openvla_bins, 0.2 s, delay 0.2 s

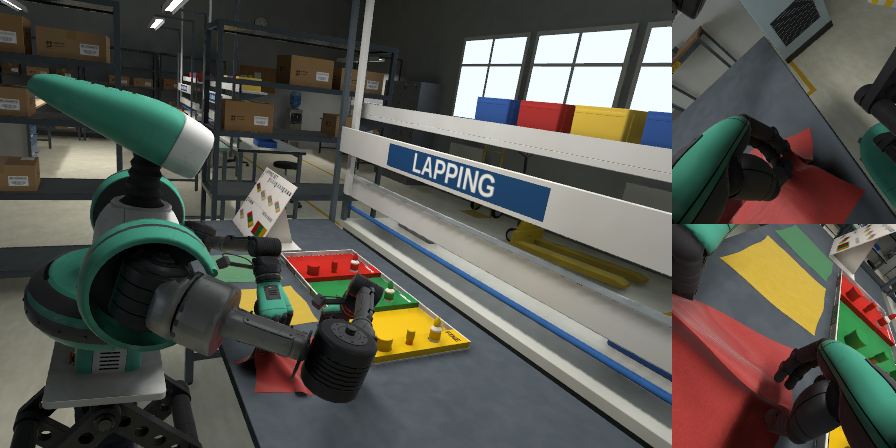R -15 299 1143, -11 95 28, -42 -30 86, 32, tips 15 23 125, 24 70 126, 6 70 125, -10 40 66, -21 39 59. L -164 273 1061, -11 96 27, -40 -30 87, 0, tips 18 -53 119, 24 -65 125, 5 -59 123, -10 -43 56, -22 -41 51. Base. Camera 1491, 11 -96 -27

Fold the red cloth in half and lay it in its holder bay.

129 128 127 128 128 128 60 128 127 129 128 129 129 129 128 129 129 128 128 128 128 127 128 128 128 128 128 128 0 128 128 128 128 128 128 128 128 128 128 128 128 128 128 128 128 128 128
